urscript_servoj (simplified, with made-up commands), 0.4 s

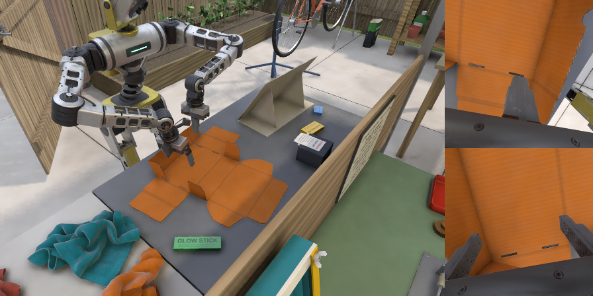R joints 87 39 -109 102 87 -59 -38, 433 -115 881, 3 21 -98, 98 18 7, 108. L joints 84 26 -101 111 77 -74 7, 371 37 906, 5 -9 -99, -98 -17 -3, 0. Torso joints 449. Base. Camera 1126 -660 1659, -50 58 -64, 75 66 0
right: servoj([1.5227, 0.6800, -1.9019, 1.7849, 1.5210, -1.0215, -0.6552])
right: rq_move(5)
left: servoj([1.4647, 0.4615, -1.7582, 1.9415, 1.3525, -1.2940, 0.1147])
left: rq_move(255)
set_torso([0.449])
set_base([0.000, 0.000, 0.0000])

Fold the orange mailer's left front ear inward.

right: servoj([1.3823, 0.5378, -1.9075, 1.5517, 1.5970, -0.9423, -0.7685])
left: servoj([1.4836, 0.5378, -1.8322, 2.2863, 1.2737, -1.3921, 0.3869])
set_base([0.000, 0.000, -0.0002])
